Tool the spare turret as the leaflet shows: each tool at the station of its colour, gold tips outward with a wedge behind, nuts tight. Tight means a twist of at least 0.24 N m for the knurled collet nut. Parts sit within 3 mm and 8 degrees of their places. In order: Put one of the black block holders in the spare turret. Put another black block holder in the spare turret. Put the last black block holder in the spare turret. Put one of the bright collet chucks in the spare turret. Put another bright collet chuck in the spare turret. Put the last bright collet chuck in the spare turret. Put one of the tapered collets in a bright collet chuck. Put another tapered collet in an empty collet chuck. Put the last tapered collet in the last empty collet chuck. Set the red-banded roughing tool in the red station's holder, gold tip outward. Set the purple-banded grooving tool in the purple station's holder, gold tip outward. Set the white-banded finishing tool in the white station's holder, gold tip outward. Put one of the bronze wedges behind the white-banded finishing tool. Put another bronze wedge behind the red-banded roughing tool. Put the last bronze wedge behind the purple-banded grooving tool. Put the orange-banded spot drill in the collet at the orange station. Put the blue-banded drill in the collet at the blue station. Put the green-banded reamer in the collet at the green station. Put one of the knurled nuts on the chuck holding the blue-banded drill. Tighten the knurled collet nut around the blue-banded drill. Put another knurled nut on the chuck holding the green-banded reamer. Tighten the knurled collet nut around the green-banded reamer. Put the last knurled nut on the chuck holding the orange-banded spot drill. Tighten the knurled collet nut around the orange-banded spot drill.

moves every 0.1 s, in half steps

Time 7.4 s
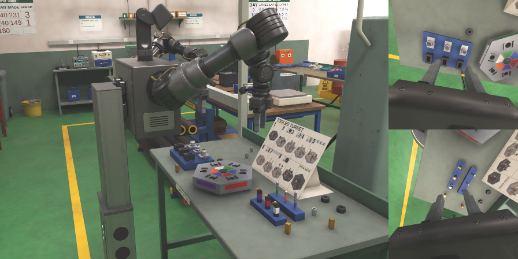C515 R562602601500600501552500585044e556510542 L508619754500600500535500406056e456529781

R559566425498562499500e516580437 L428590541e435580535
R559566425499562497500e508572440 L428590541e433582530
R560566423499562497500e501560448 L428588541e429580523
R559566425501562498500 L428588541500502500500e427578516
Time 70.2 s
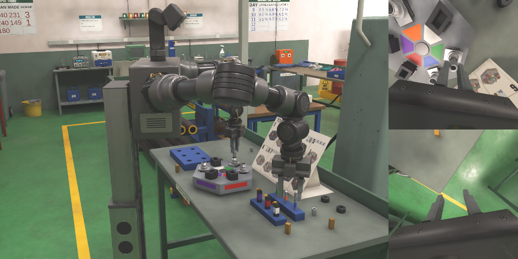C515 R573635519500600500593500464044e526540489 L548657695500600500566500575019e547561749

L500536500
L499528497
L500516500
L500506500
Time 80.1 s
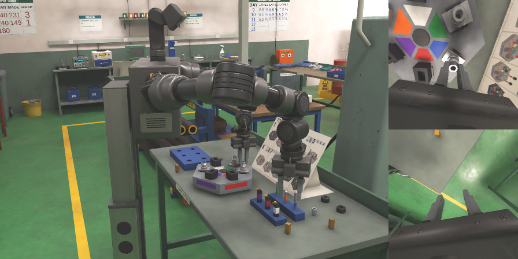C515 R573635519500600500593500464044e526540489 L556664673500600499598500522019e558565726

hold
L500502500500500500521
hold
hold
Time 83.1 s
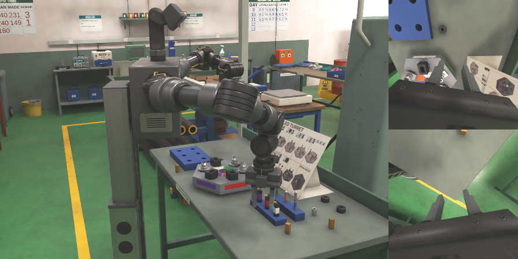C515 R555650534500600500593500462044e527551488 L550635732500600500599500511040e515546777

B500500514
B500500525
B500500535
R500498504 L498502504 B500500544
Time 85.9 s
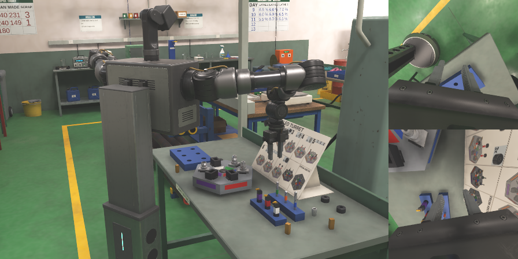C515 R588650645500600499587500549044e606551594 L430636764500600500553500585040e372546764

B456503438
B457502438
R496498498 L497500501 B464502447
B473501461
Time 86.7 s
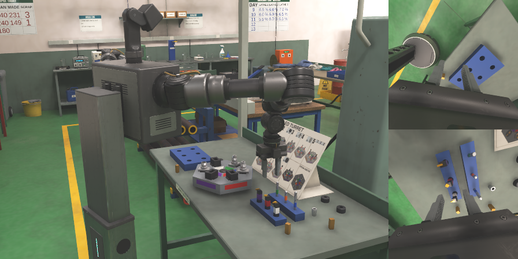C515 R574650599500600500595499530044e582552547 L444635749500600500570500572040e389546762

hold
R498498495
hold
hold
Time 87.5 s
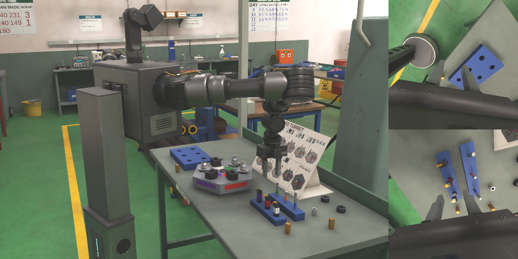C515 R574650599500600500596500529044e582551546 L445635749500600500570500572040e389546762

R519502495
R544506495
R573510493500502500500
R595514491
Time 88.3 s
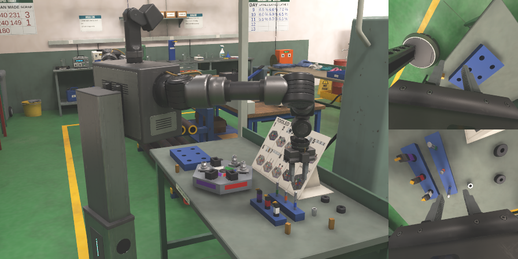C515 R603654596499600500596501528044e582556547 L445635749500600500570500572040e389546762

R586562492
R568578495
R541584496
R519578497501502498500
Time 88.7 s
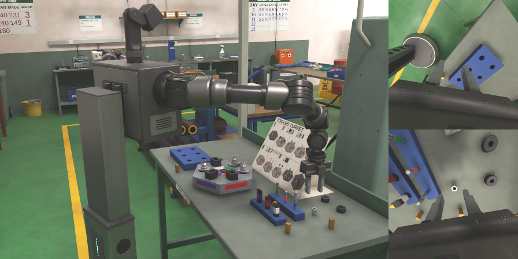C515 R617668595499600500596501528044e584564556 L445635749500600500570500572040e389546762

R505560498
R500540500
hold
R497508501
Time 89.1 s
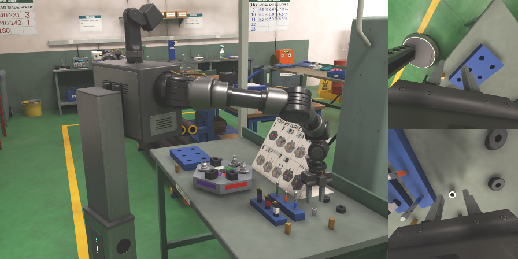C515 R617677595500600500596500527044e584570559 L445635749500600500570500572040e389546762

R500500500
hold
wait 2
R498514490
R497528481
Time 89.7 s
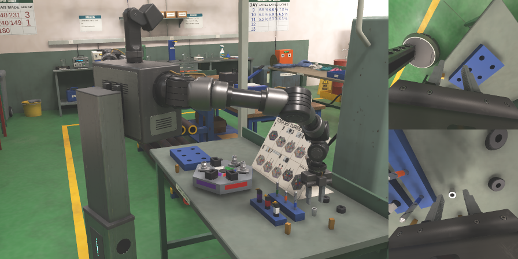C515 R617677595500600500596500527044e584570559 L445635749500600500570500572040e389546762

R497538481
R500536491
R498524499
hold
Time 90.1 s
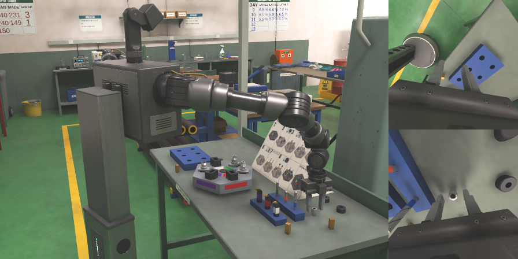C515 R617684592500600500596500527044e583574559 L445635749500600500570500572040e389546762

hold
hold
hold
R500500500498500499460
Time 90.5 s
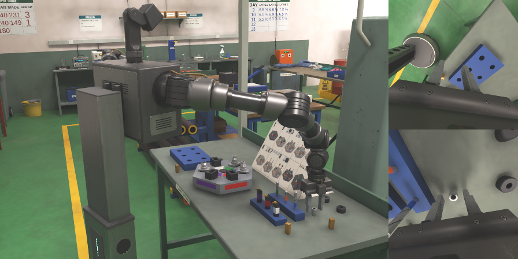C515 R617684592500600500596500527044e583574559 L445635749500600500570500572040e389546762

R500500500498500499460
R500500500500498500460
R500500500500500500460
R500498500500500500500
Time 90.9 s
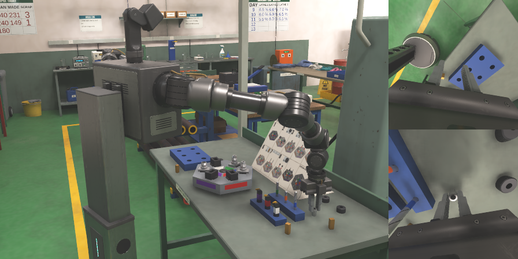C515 R617684592500600500596500527020e583574559 L445635749500600500570500572040e389546762

hold
R500488500
R500466500
R499436502
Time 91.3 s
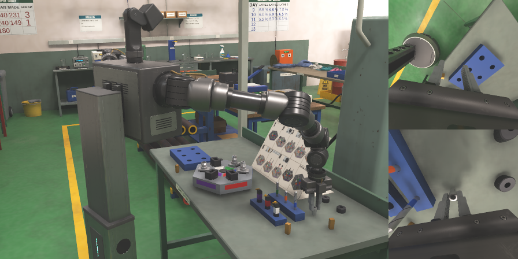C515 R617683592500600500596500527019e583572558 L445635749500600500570500572040e389546762

R496408500
R484396511500506500500
R467396525500512500500e499436478 Le500502500
R446414544499520502500
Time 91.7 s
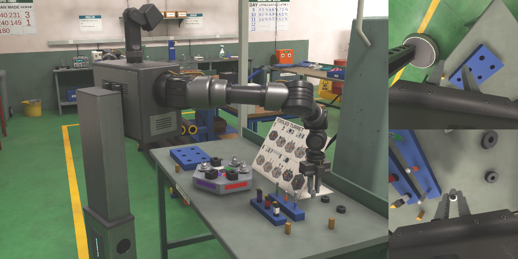C515 R614664594501600500597499524019e583561552 L445635749500600500570500572040e389546762

R428436560499526502500
R417458571499532502500
R411474575500532500500
R408484576500534500500
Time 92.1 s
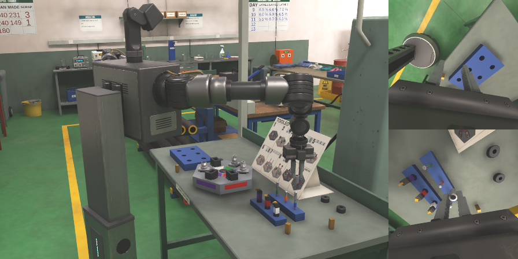C515 R601654605501600500600500507019e584557555 L445635749500600500570500572040e389547762

R407492573500534500500
R409494574501536503500e504498565
R408494576501536503500
R408494576500536500500
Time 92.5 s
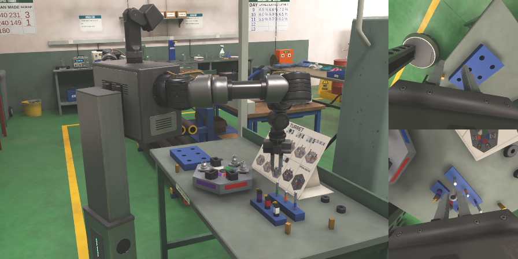C515 R581652621500600500598500481019e585557567 L445635749500600500570500572040e389547762

R408494576500534500500
R406496575500534500500
R406494575502534501500e488494602 Le500502500
R406494575500536500500e479480613
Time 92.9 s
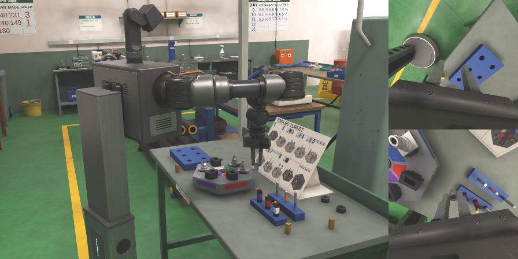C515 R565651634501600500592499462019e584558585 L445635749500600500570500572040e389547762

R409494574500536500500e474486611
R408494576499536502500e469498606
R407494577502534501500e460500607
R408494576500534500500e452488610
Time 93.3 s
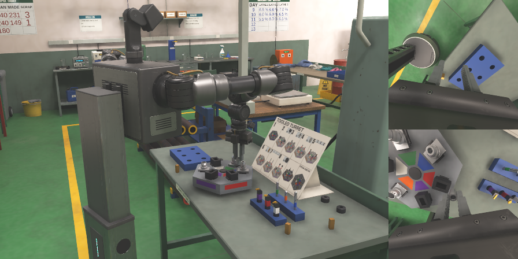C515 R545650650500600500579500439019e578556607 L445635749500600500570500572040e389547762

R406494575500536500500e443482610
R409494574500536500500
R408494576502534501500
R409496574502534501500
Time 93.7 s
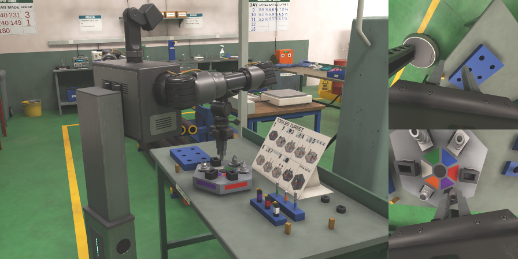C515 R527649665500600500563499422019e566554627 L445635749500600500570500572040e389547762

R409496574502534501500e420486589
R417504566500532500500e418486582
R430514557500526500500
R451526538500518500500
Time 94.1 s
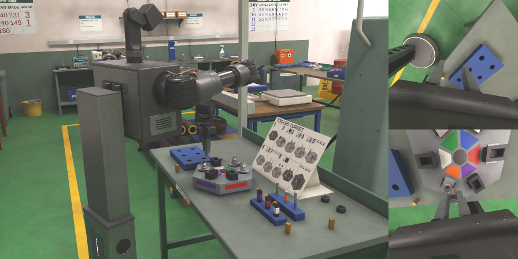C515 R511650678500600499545499411019e552554643 L445635749500600500570500572040e389547762

R477530518
R496526505502504501500
hold
hold
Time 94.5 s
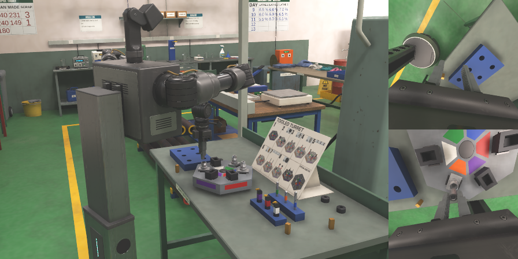C515 R508655681500600500541500409019e549558645 L445635749500600500570500572040e389547762

hold
hold
R503512499
R507524499498500499500
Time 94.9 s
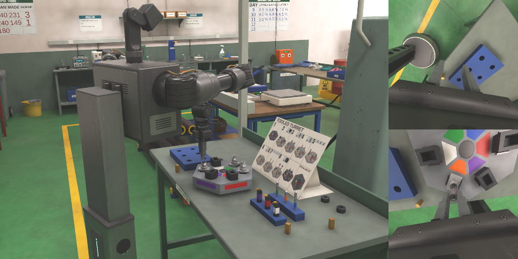C515 R508655681500600500541500409019e549559645 L445635749500600500570500572040e389547762

R508536497
R503536499
R498534499
R498528499
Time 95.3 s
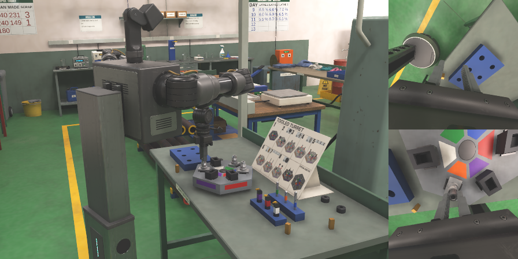C515 R509662681500600499541499409019e548564645 L445635749500600500570500572040e389547762

R500516500
hold
hold
hold
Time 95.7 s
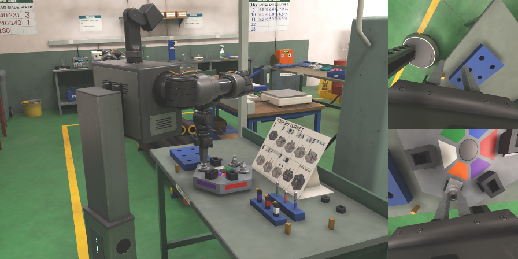C515 R509664681501600500541499409019e548565645 L445635749500600500570500572040e389547762

R498504499500500500500
hold
hold
R498504499500500500522
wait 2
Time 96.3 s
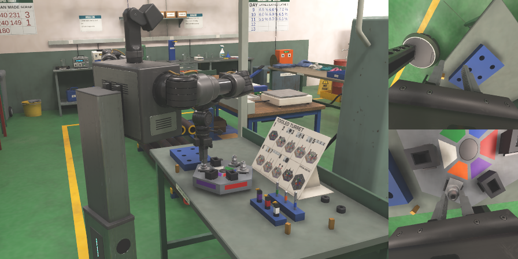C515 R509665681501600500541499409034e548565645 L445635749500600500570500572040e389547762

hold
hold
hold
R503486497
R505464493
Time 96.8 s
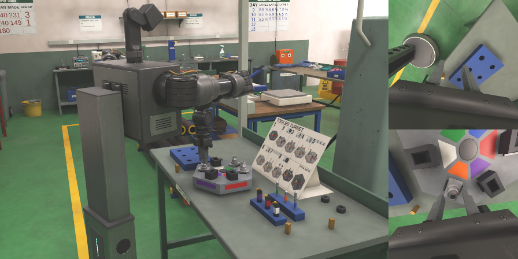C515 R509664681501600500541499409041e548565645 L445635749500600500570500572040e389547762

R519450476
R538452447
R560468422500502500500
R571484407e577476422
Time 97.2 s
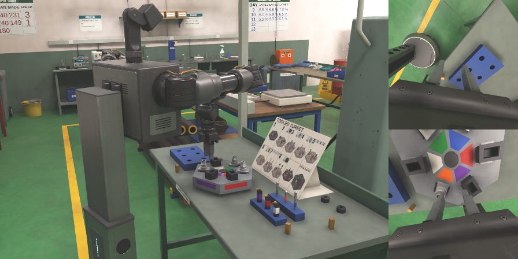C515 R515655672501600500541500409041e557559638 L444635749500600500570500572040e389547762

R574498399499502502500
R574502399499502502500
R574504401
R573502403498502499500
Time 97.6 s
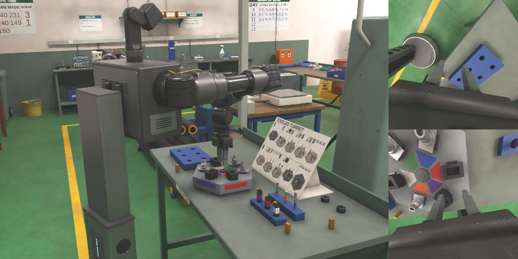C515 R532655651500600500540500408041e571557620 L445635749500600500570500572040e389547762

R574502401498502499500e553490394
R574502401
R575502402500502500500
R575502402500504500500
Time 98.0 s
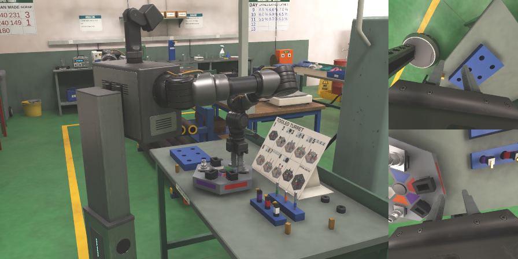C515 R546656632500600500538500408041e581556597 L445635749500600500570500572040e389547762

R576504400
R574504401
R572504400498502499500e507494368
R574502401e497494366
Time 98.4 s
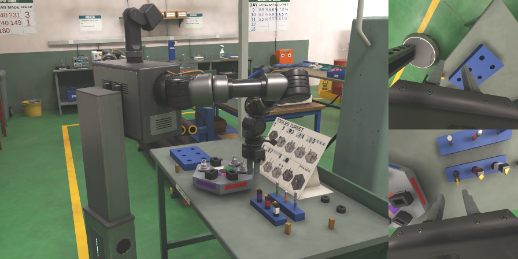C515 R561656612500600500537500407041e585556570 L445635749500600500570500572040e389547762

R568510410500502500500e490508378
R557524424500502500500e487530394
R541530446
R521534472
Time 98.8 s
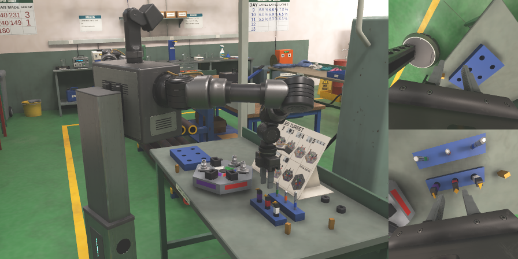C515 R571661599500600500536500407041e583559550 L445635749500600500570500572040e389547762

R508526492
hold
hold
hold
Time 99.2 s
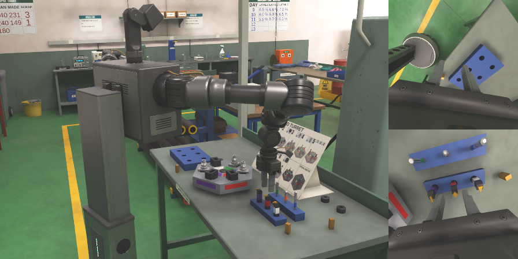C515 R571663599500600500536499407041e583561549 L445635749500600500570500572040e389547762

hold
R502516496500502500500
R502532496
R502546496
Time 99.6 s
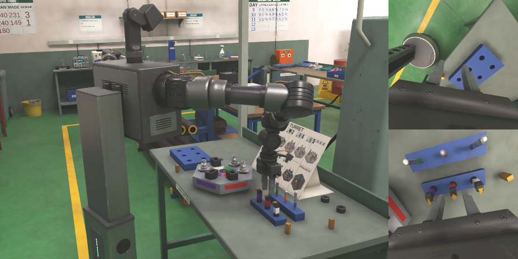C515 R571667598500600499535499406041e583563549 L445635749500600500570500572040e389547762

R500550500
R500548500
R500538500
R500522500
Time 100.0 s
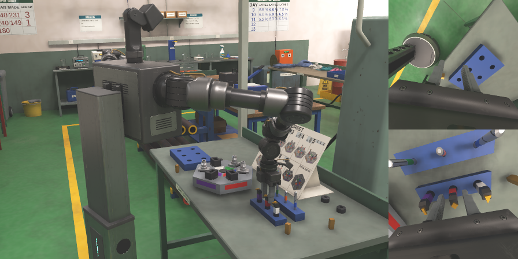C515 R571676598500600499535499406041e583569551 L445635749500600500570500572040e389547762

hold
hold
hold
hold
R500500500502500501460
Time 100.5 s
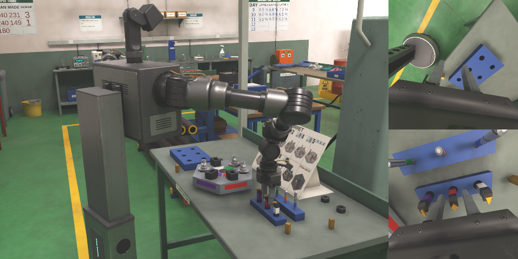C515 R571676598500600499535499406041e583569551 L445635749500600500570500572040e389547762

hold
hold
hold
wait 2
R500498500
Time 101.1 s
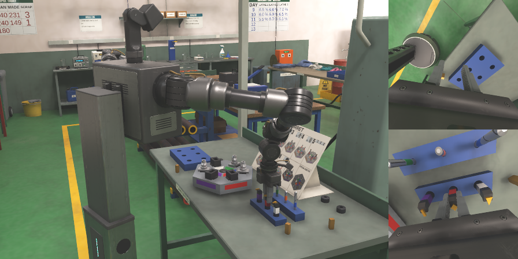C515 R571676598500600500535500406016e582569551 L445635749500600500570500572040e389547762

R500488500
R501474498
R500464500
R497456501
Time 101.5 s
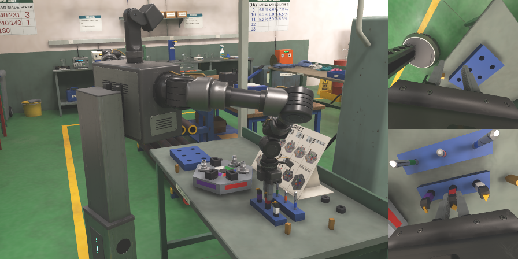C515 R572673598500600500535500406016e582567549 L445635749500600500570500572040e389547762

R494440508500494500500
R488424519498484499500e504454515
R476418544498464499500e509446545
R462422568500444500500e512450573
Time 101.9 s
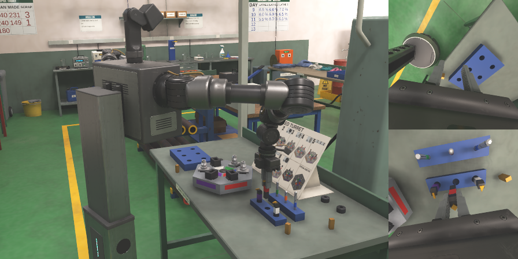C515 R569660602500600500545500411016e583559552 L445635749500600500570500572040e389547762

R453440588500430500500e512460597
R450456596500422500500e507468614
R446468599500420500500
R445476601500418500500
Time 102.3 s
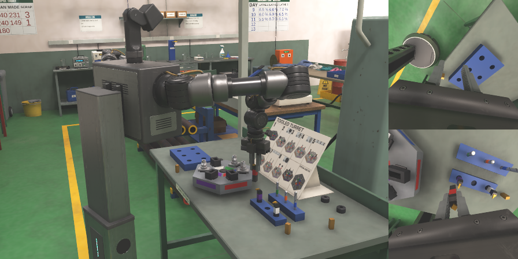C515 R560650620501600500583500444016e585552572 L445635749500600500570500572040e389547762

R446478599500420500500
R446480599500420500500
R446480599500420500500
R447484597500422500500e469482606
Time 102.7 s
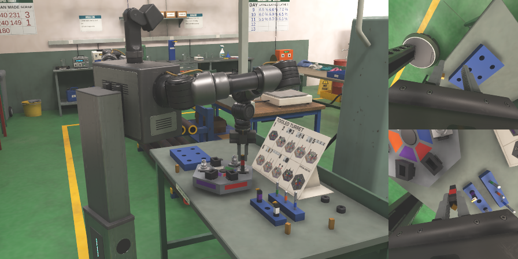C515 R549646639501600500600499495016e581550596 L445635749500600500570500572040e389547762

R454496585502430501500e467488590
R462510568502442501500
R476524540500464500500
R490526518
